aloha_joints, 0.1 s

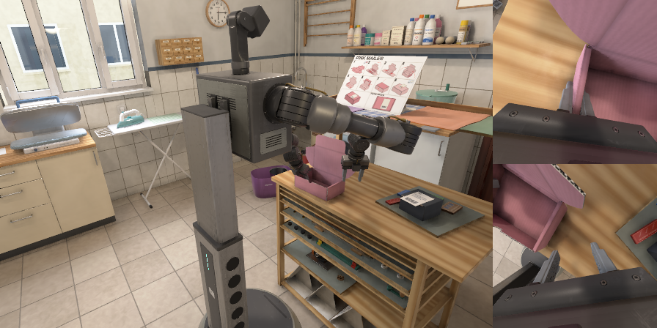R joints 67 31 -84 97 -71 -23 101, 527 -167 982, 17 18 -97, 73 -68 0, 60. L joints 61 20 -108 90 -42 -56 146, 533 128 873, 54 2 -84, 4 -100 0, 9. Torso joints 924. Base. Camera -560 -888 1609, 52 76 -40, 81 -58 -6
[1.066, 0.343, -1.880, 1.571, -0.731, -0.986, 2.553, 0.08, 1.172, 0.547, -1.471, 1.690, -1.237, -0.410, 1.761, 0.54, 0.924, 0.000, 0.000, 0.000]

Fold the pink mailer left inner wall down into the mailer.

[1.051, 0.336, -1.897, 1.586, -0.703, -1.027, 2.542, 0.00, 1.163, 0.566, -1.470, 1.737, -1.255, -0.424, 1.809, 0.54, 0.924, 0.009, 0.000, 0.015]
